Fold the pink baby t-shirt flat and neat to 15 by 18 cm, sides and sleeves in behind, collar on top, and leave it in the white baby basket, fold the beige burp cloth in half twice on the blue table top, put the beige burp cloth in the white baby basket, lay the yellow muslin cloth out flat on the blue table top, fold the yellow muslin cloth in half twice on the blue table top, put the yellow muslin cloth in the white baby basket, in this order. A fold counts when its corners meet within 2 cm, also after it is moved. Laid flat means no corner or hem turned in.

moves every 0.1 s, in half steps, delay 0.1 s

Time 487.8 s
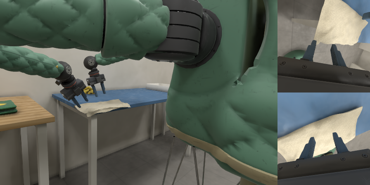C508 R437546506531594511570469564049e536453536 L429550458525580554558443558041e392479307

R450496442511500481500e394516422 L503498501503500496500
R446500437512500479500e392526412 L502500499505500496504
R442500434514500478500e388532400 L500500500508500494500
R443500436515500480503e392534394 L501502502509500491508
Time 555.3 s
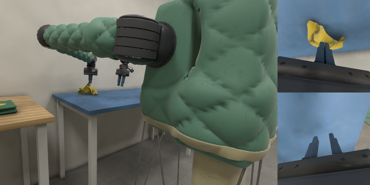C508 R466534557485598485575502434030e598477592 L396531591485594530404493473002e392460448

L508432456486518507500
L510430455484520508500
L510428455483520506500
L509430454483520506500
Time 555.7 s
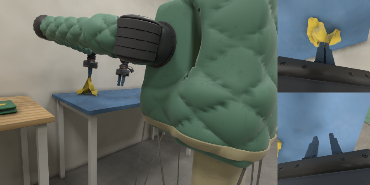C508 R466534557485598485575502434030e598477592 L398516583484596521402486489002e391451444

L511428453483522506500
L511430453485522505500
L511432453485520505500
L509430454485518505500
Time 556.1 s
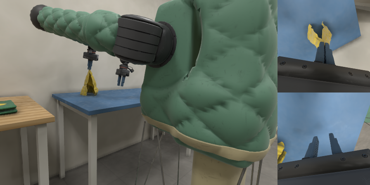C508 R466534557485598485575502434030e598477592 L400501573482598512402481507002e391441439

L509432454486518502500
L511432453487518500500e506472493
L511428448487518500500e506468488
L513424447487518502500
